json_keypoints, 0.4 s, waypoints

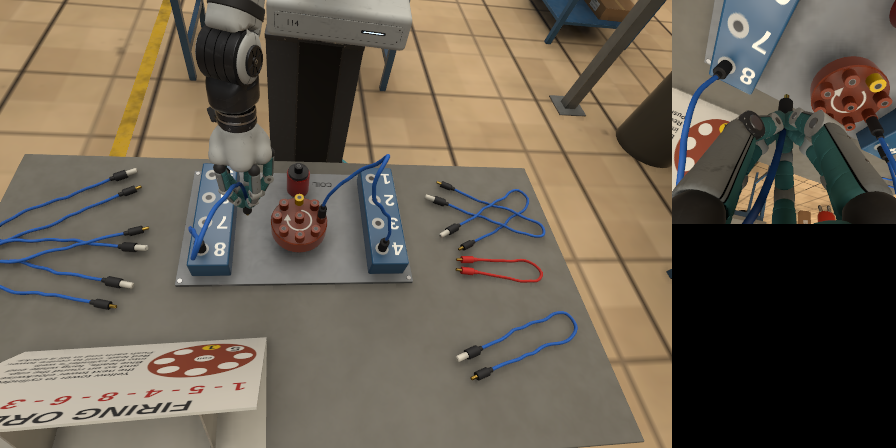R 585 -98 981, 21 3 -98, 31 95 10, 5, tips 0 -9 148, 9 -1 147, 5 9 147, -7 10 148, -11 -3 148. Base. Camera 988 10 1537, -54 9 -84, -2 99 12
{"arm": {"points": [559.9, -102.4, 1098.5, 581.5, -109.9, 980.1, 589.1, -86.6, 982.5], "thumb": [0.0, -8.6, 147.6], "index": [8.5, -1.4, 146.9], "middle": [5.1, 9.0, 147.1], "ring": [-6.7, 10.1, 147.8], "little": [-10.9, -2.8, 148.2]}, "base": [0.0, 0.0, 0.000]}

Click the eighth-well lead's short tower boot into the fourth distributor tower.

{"arm": {"points": [591.9, -34.8, 1098.3, 614.6, -39.3, 980.1, 620.7, -20.4, 982.3], "thumb": [0.0, 2.3, 141.6], "index": [-3.7, 1.2, 139.3], "middle": [-1.9, -2.3, 139.2], "ring": [1.2, -2.1, 138.9], "little": [4.1, 1.2, 139.3]}, "base": [0.0, -0.1, 0.000]}
